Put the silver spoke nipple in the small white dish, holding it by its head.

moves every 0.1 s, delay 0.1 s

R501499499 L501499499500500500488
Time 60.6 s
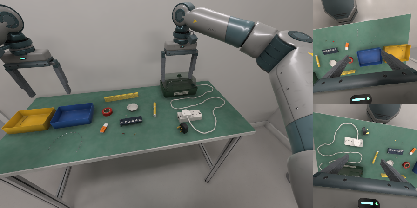C540 R524585397500600500401500483128e589535345 L387584367500600500401500483128e355552296

L504501500
L508503502500500500480e505498506
L517509506e506495506
L526515510500500500488e509490509
L536522515e514486514
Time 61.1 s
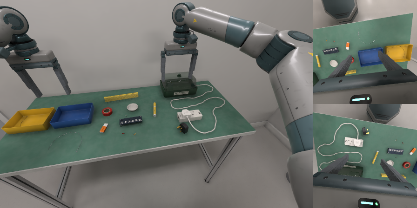C540 R524584397500600500401500483128e589535345 L389585368500600500401500483103e356551297

L544527518500500500488e520483520
L550529521e525487524
L552531521501500500488e528498527
L552532522e531508529
L552532522501500500488
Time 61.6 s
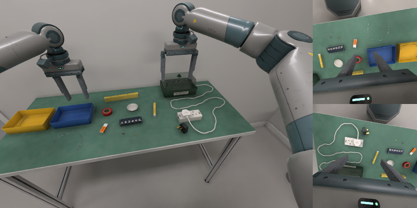C540 R524585397500600500401500483128e589535345 L409598376499600499401499483067e364546304

L552532522
L552532522500500499487
L552532521
L552532521501500500488
L550532521
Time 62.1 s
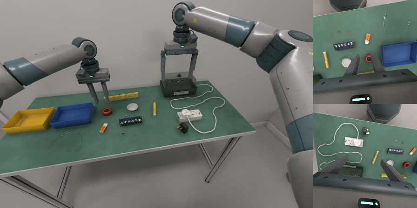C540 R524584397500600500401500483128e589534345 L431612385500600499401500483031e379552316

R500499498 L547532520501500500488e544516523
L541532517
L533533514
L524533509
L515532506
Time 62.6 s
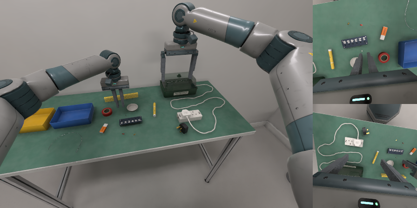C540 R524585397500600500401500483128e589535344 L449626393500600499401500483018e396559325

L507529502
L503525500
L500519499
L500513499
hold
